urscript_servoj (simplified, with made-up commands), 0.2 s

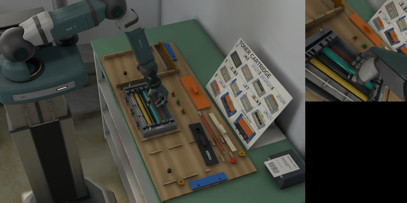R joints -94 73 91 2 5, 5 495 61, -3 -38 -92, 1 92 -38, 29, tips 15 25 124, 24 69 125, 6 69 125. Torso joints 921. Base. Camera 1233 41 1386, -66 24 -71, 35 94 0
servoj([-1.6444, 1.2761, 1.5835, 0.0271, 0.0942])
rq_move(178)
set_thumb([0.015, 0.025, 0.124])
set_index([0.024, 0.069, 0.125])
set_middle([0.006, 0.069, 0.125])
set_torso([0.921])
set_base([0.000, 0.000, 0.0000])

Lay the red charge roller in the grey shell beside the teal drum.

servoj([-1.6445, 1.2379, 1.6136, 0.0351, 0.0943])
rq_move(177)
set_base([0.000, 0.000, -0.0001])
